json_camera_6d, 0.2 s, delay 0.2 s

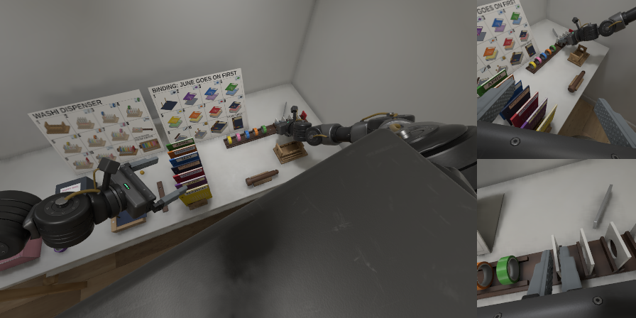R 209 -186 968, -28 -34 90, 94 -31 17, 12. L -187 43 489, 55 -30 78, 74 62 -28, 110. Base. Camera 1605, 0 -49 -87
{"right": {"position": [0.209, -0.186, 0.968], "rotation": [-0.217, -0.888, -0.404, 0.936, -0.308, 0.173], "gripper": 0.012}, "left": {"position": [-0.187, 0.043, 0.489], "rotation": [0.397, -0.725, -0.563, 0.736, 0.618, -0.277], "gripper": 0.110}, "base": [0.000, 0.000, 0.000]}

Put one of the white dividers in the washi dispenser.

{"right": {"position": [0.209, -0.190, 0.962], "rotation": [-0.217, -0.888, -0.404, 0.936, -0.307, 0.172], "gripper": 0.000}, "left": {"position": [-0.187, 0.043, 0.489], "rotation": [0.397, -0.725, -0.563, 0.736, 0.618, -0.277], "gripper": 0.110}, "base": [0.000, 0.000, 0.000]}
